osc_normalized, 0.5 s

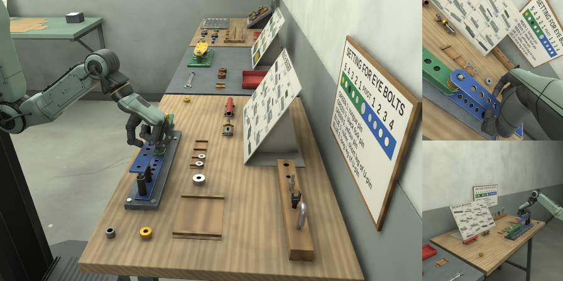R 480 -44 111, -7 -18 -98, 100 0 -7, 20, tips 24 29 131, 25 81 132, 8 54 76, -13 52 67. Base. Camera 750 -856 626, -10 86 -50, 99 11 -1

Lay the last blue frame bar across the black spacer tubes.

[0.001, -0.001, -0.033, 0.000, 0.000, 0.000, 0.92, 0.000, 0.000, 0.000, 0.000, 0.000, 0.000, 0.000, 0.000, 0.000, 0.000, 0.000, 0.000, 0.000, 0.000, 0.000]
